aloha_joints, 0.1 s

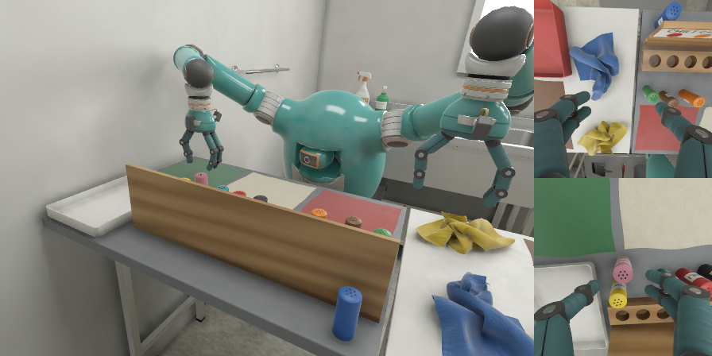R joints 154 77 -112 104 119 -84 -40, 495 -226 124, -1 -1 -100, 0 100 -1, 61, tips 0 -40 145, 12 39 146, -12 38 146. L joints 148 79 -99 68 -68 106 -70, 562 375 226, 1 0 -100, 0 -100 0, 90, tips 0 54 146, 12 -53 147, -12 -53 147. Torso joints 356. Base. Camera 1136 316 425, -82 -42 -38, -48 88 5
[2.580, 1.375, -1.727, 1.189, -1.190, 1.854, -1.223, 0.71, 0.000, 0.054, 0.146, 0.012, -0.053, 0.147, -0.012, -0.053, 0.147, 2.684, 1.335, -1.958, 1.812, 2.075, -1.464, -0.699, 0.49, 0.000, -0.040, 0.145, 0.012, 0.039, 0.146, -0.012, 0.038, 0.146, 0.356, 0.000, 0.000, 0.000]

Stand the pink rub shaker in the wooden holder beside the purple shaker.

[2.580, 1.375, -1.727, 1.188, -1.190, 1.854, -1.223, 0.72, 0.000, 0.055, 0.146, 0.012, -0.053, 0.147, -0.012, -0.053, 0.147, 2.678, 1.339, -1.957, 1.818, 2.069, -1.459, -0.698, 0.47, 0.000, -0.038, 0.145, 0.012, 0.038, 0.147, -0.012, 0.037, 0.146, 0.356, 0.000, 0.000, 0.000]
